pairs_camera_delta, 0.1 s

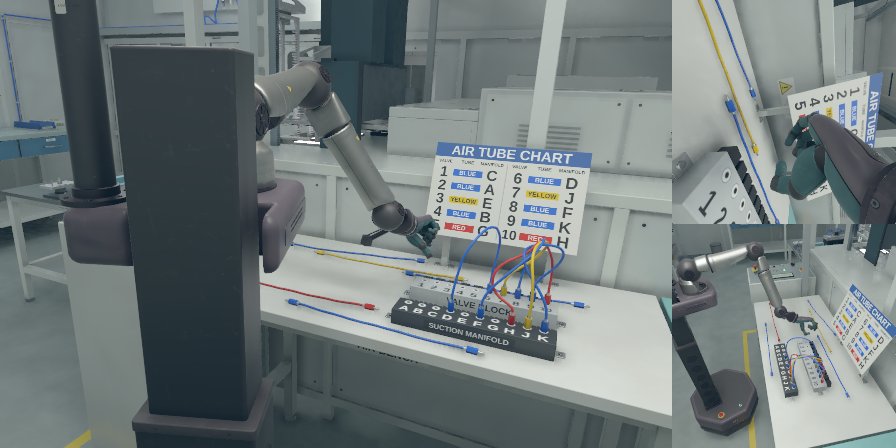R 263 73 1297, 65 70 30, 14 -50 86, 14, tips 17 26 107, 17 68 108, 7 43 74, -10 40 66, -21 39 59. Base. Camera 554, 2 -96 -29

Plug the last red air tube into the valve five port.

position x=-89 y=+8 z=+49 rotation rx=+4.6 ry=-0.3 rz=+7.5 grip=+1 thumb thumb_x=+0 thumb_y=+0 thumb_z=+0 index index_x=+0 index_y=+0 index_z=+0 middle middle_x=+0 middle_y=+0 middle_z=+0 ring ring_x=+0 ring_y=+0 ring_z=+0 little little_x=+0 little_y=+0 little_z=-1 | base forward=+0 left=+0 turn_left=+0.0
